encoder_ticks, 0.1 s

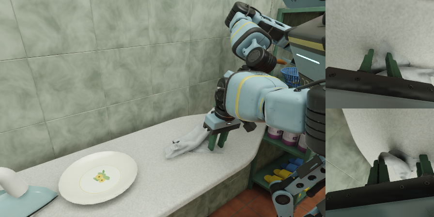R joints 140 -3 -110 110 -104 81 -108, 443 50 987, 58 -9 -81, -54 71 -46, 2. L joints 115 49 -101 121 79 -72 21, 449 177 894, 14 -12 -98, 80 60 4, 30. Torso joints 421. Camera 504 785 1287, 18 -90 -40, -98 -19 -3
3645,2015,799,3302,862,2966,815,2,3360,2601,903,3422,2945,1228,2282,30,421

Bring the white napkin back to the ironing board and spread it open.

3645,2014,800,3299,863,2966,812,0,3356,2598,900,3411,2944,1229,2274,22,421
